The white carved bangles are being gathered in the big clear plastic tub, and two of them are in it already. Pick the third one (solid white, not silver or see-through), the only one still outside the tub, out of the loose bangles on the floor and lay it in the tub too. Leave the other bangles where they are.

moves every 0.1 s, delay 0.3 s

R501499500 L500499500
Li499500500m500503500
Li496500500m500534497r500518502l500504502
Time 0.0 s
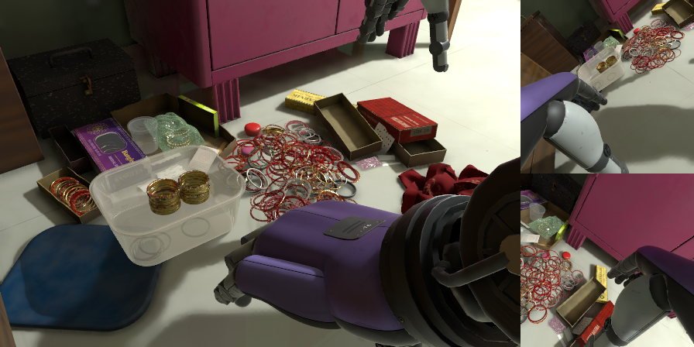C538 R583581471500600500441500580168t526482716i537682718m507683719r478684713l451681680e722534426 L525605314500600500559500420168t526518716i537318718m507317719r478316713l451319680e580525169

Li493500499m501577474r501572488l503539511
Li492500499m503593433r503602448l510593492
Li494499499m503566426r504585408l513605443
Lm503526448r503538421l509565421
R500498499 Li499500500m501506480r502507459l502517439
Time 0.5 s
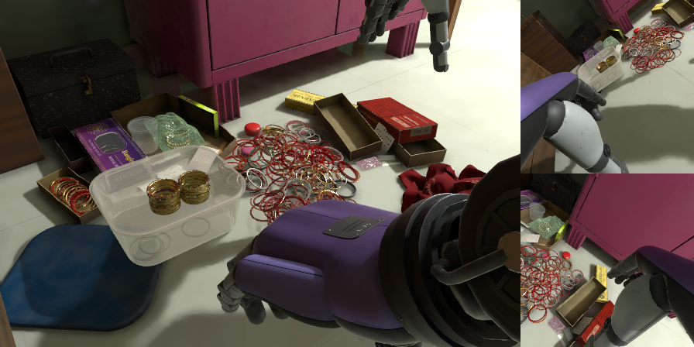C538 R583581471500600500441500580168t526482716i537682718m507683719r478684713l451681680e722534426 L525604314500600500560500420144t526519716i531318718m507379704r478369709l453346689e579525169

Lm501501489l500499478
Lm500500493r501500497l500497492
Lr500499498l501498495
hold
L500499501t500496501i500511502
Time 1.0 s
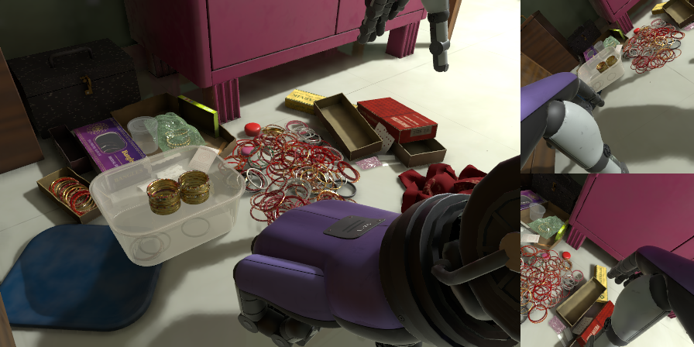C538 R583581471500600500441500580168t526482716i537682718m507683719r478684713l451681680e722534426 L525605314500600500560500420122t526519716i527317717m511424633r483430617l462433609e579525169

L499500511501498501500t500488501i500519502
L497501524501496502500t500489501i500517501
L495501535501495502500t500487500i500512500
L493500543501495503500t499488500i499512500
R500499500 L493501547502496503500t500487500i500513500
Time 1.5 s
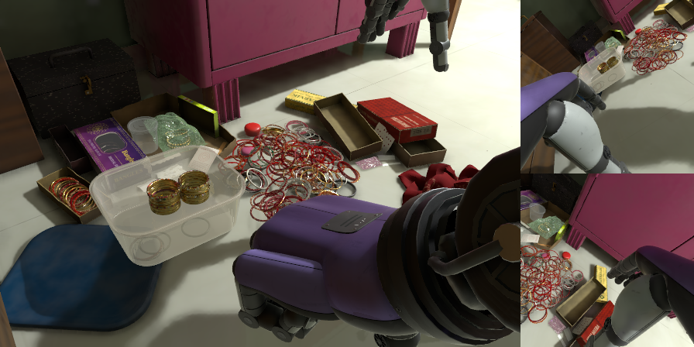C538 R583581471500600500441500580168t526482716i537682718m507683719r478684713l451681680e722534426 L524605318499600501561501421106t527510718i527333719m511424630r483430616l463431605e580527171

L493501548502496503500t500487500i500513500
L492501549503496503500t500488500i500512500
L493501550503496503500t500488500i500512500
L493502549503495504500t500489500i500512500
L493503549503495504500t500489500i500512500
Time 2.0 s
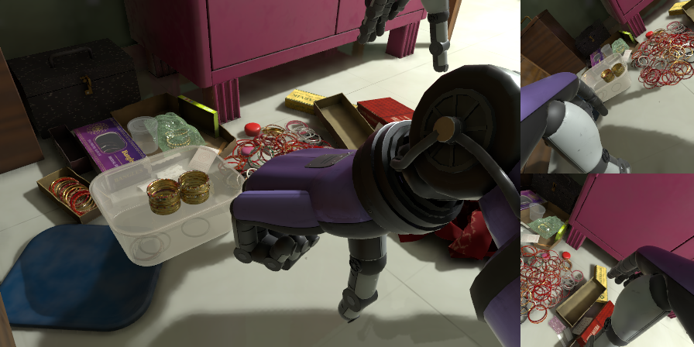C538 R583581471500600500441500580168t526482716i537682718m507683719r478684713l451681680e722534425 L520607342496600501568504427076t526491718i527353719m511424630r483430616l463431605e582545196

L493504549504496504500t500489500i500512500
L492504549504496504500t500490500i500512500e504511550
L493504549503496504500t500490500i500512500e504509550
L493504549503495504500t500490500i499512500e506507551
L494506548504495504500t500490500i500512500e504504548
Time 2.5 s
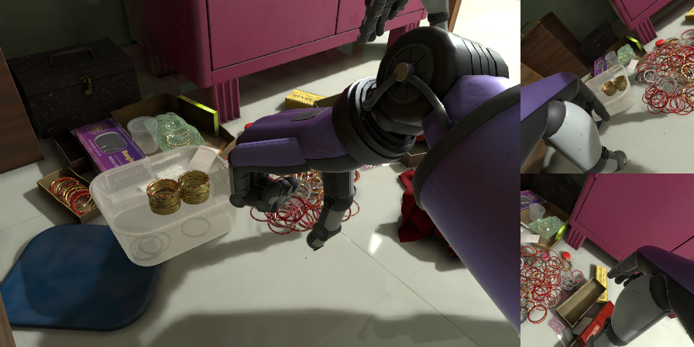C538 R583581471500600500441500580168t526482716i537682718m507683719r478684713l451681680e722534425 L516609370492600503575508434049t526473718i527372719m511424630r483430616l463431605e585556226

L494507548504496504500t500489500i500512500e490497542
L493507548504496504500t500487500i501512500e485494540
L492507548504496504500t500487500i501506500e481491541
L494509548504496503500t500488500i501505500m499500500e476488540
L493510547504496503500t500489500e469484540
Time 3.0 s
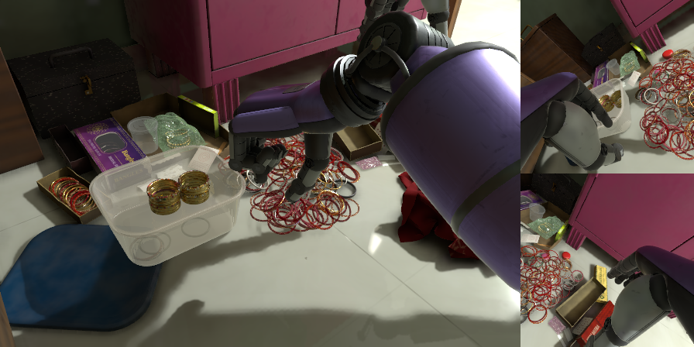C538 R583581471500600500441500580168t526482716i537682718m507683719r478684713l451681680e722534425 L511614397487599504580513441024t526457718i527391720m511424630r483430616l463431605e583558254

L493511546504496503500t500500499i500504499m500500499r500500499l500500499e473482542
L492512544504496503500t500497499i500506498m501500495r500499495l500500496e478480544
L493512540504497503500t500501500i499500500m501500500r499500500l501500500e490483543
L494510534504497503500t501495500i500501500m500500499r499500500l501500500e503487540
L497509527504497502500t500494499i500503499m500500495r500499496l501499496e509491534
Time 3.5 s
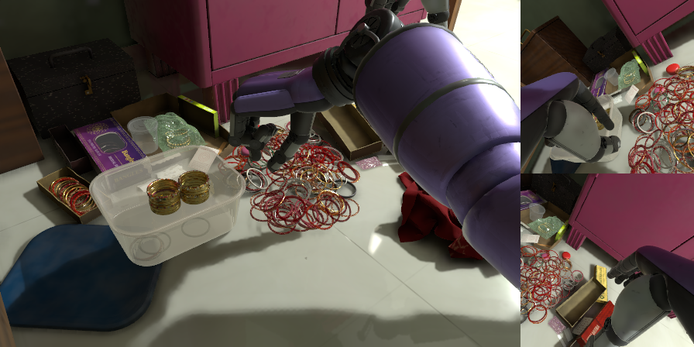C538 R583581471500600500441500580168t526482716i537682718m507683719r478684713l451681680e722534425 L507620424482598504585518450006t526443717i528399719m510424630r483430615l463431604e571550278

L498506520504497503500m500501494r500500495l501499495e510493527
L500503510503498502500t499502501i499497501m500500503r500501503l500501502e507497515
Lt500501501i500498501m500500504r500501504l500501503e503500505
L500499498502500501500t500497500i500501500m500499497r500499497l500499498
Lt500499500i499497500m500500502r500500502l501500502
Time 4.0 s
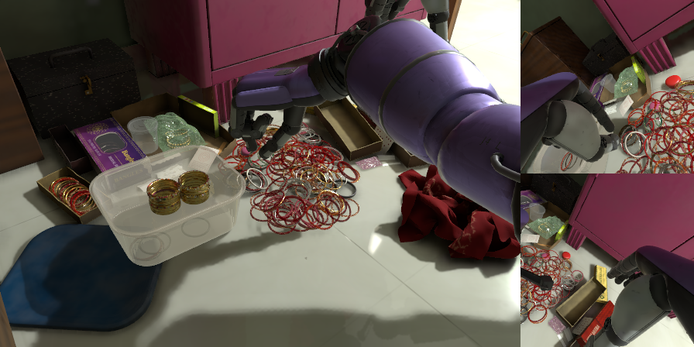C538 R583581471500600500441500580168t526482716i537682718m507683719r478684713l451681680e722534425 L505626440478597505587522457000t527437716i529404718m511424624r483429610l463430599e571543299

Ll501500503
Li499495501m500500504r500500504l500500503
Lm500500501r500500501l500500501
hold
hold
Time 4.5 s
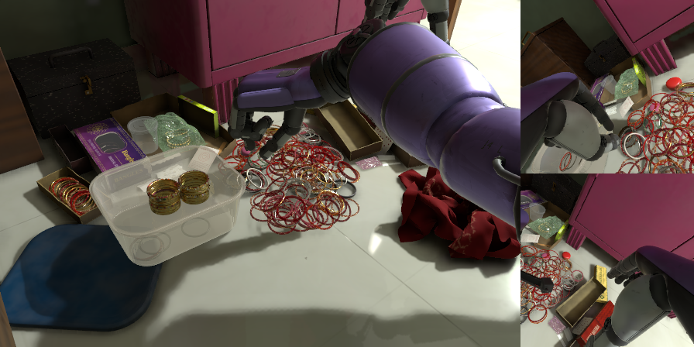C538 R583581471500600500441500580168t526482716i537682718m507683719r478684713l451681680e722534426 L505626440477597507587524457000t526438717i528399719m511424630r483430615l463431604e571544299

L500498499
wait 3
L502508501502500505500
L503518503504500511500
L504527503505501513500
L502528504505501513500
L499525504505501513500
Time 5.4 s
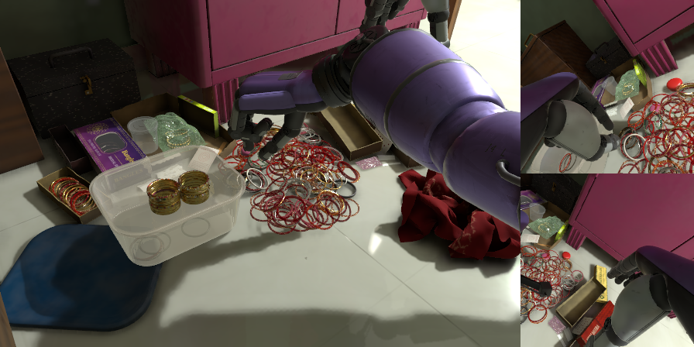C538 R583581471500600500441500580168t526482716i537682718m507683719r478684713l451681680e722534426 L504628440472596509586529458001t526438717i528398719m511424630r483430615l462432604e572544298

L497522504505501512500
L496517502504501510500
L495512502503501507500
L496507500
L497503499500500500500e501486522
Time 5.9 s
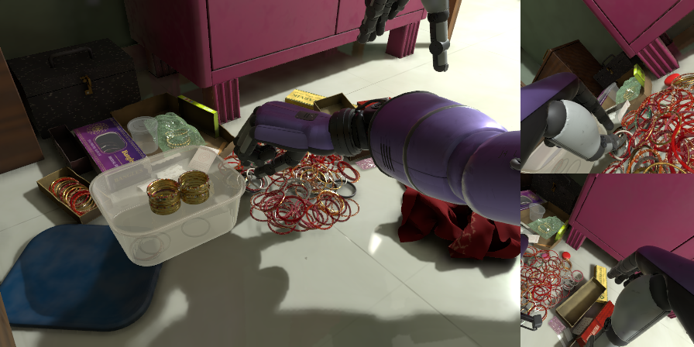C538 R583581471500600500441500580168t526482716i537682718m507683719r478684713l451681680e722534426 L502643443451585517576552460001t526438717i528398719m511424630r483430615l462432604e579543306

L498500499t500501500
hold
hold
hold
hold
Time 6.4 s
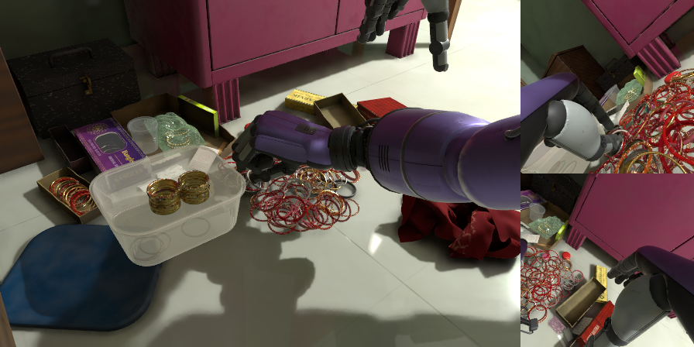C538 R583581471500600500441500580168t526482716i537682718m507683719r478684713l451681680e722534426 L500646444446582519573557461002t526438717i528398719m511424630r483430615l462432604e580539314

L500496499t500497500i500503500
L499496500t500496500i500504500
Li500504500
Lt500496500i501504500
Lt500497500i501504500
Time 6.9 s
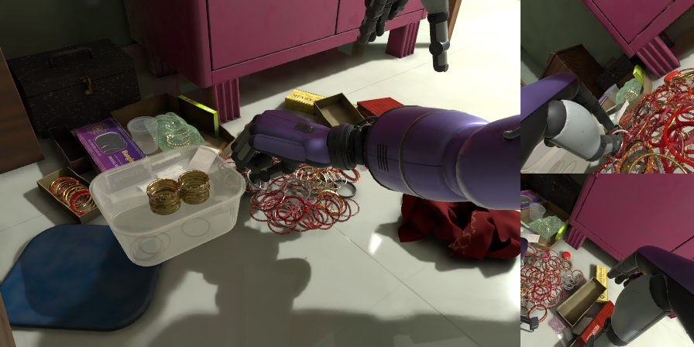C538 R583581471500600500441500580168t526482716i537682718m507683719r478684713l451681680e722534426 L500646444447583519573556461000t526438717i528399720m511424630r483430615l462432604e580539313

Lt500497500i501505500
Lt500496500i500505500
hold
Lt500500499i500501500
Lt500497499i501504498m500500497r500499498l501500498
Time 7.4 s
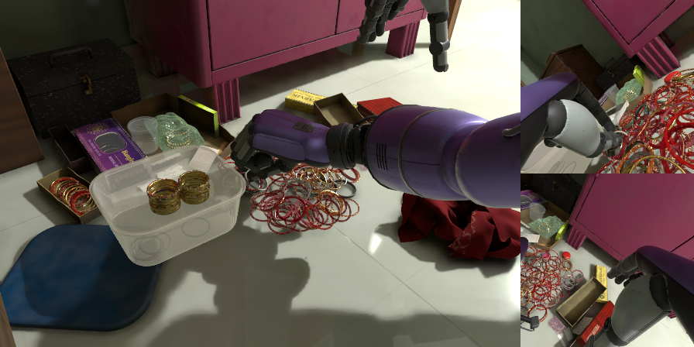C538 R583581471500600500441500580168t526482716i537682718m507683719r478684713l451681680e722534426 L499646444447583519573556461000t527433717i529406720m511424630r483430615l462432604e580539314

Lt500495498i501507497m500501494r500500495l501499495
Li501506498r500500495l502499495
Lm500500494r500500495l501499496
Lm500500494r500499495l501499496
Lt501499500i500501500m500500494r500499495l500499496
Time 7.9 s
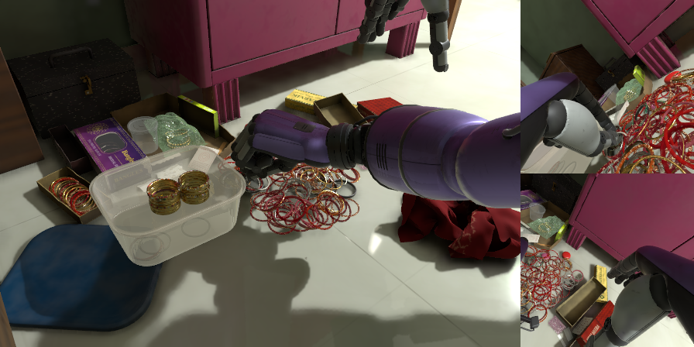C538 R583581471500600500441500580168t526482716i537682718m507683719r478684713l451681680e722534426 L499646444447583519573556461000t526429716i529411718m511424625r483430612l463431601e580539314

Lt501499500i500501500m500500495r499499495l500499496
Li500501500m500499498r499498497
Li500502499r499498499
Lt501499500i500501499m500499502r500499501l501500501
Lt501503500i499496500m500500504r500501503l501501503
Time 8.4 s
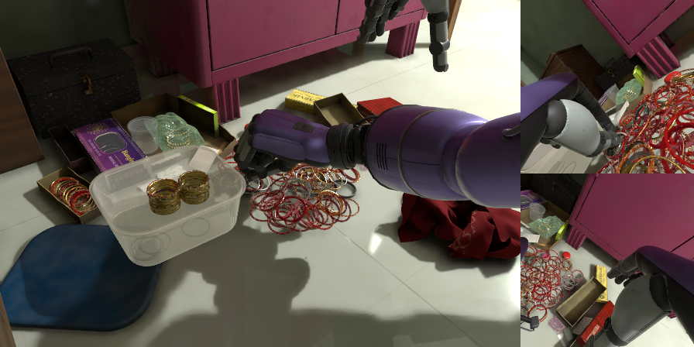C538 R583581471500600500441500580168t526482716i537682718m507683719r478684713l451681680e722534426 L499646444447583519573556461000t525431717i529409719m511424617r483429604l463429595e580539314

Lt501507500i499490500m500499507r500504506l500501503
Lt501508500i499489500m500499507r500504506l501503506
Lm499498506r500502505l501503505
Lt500502501m499500504r500500503l501502505
Lr500499502
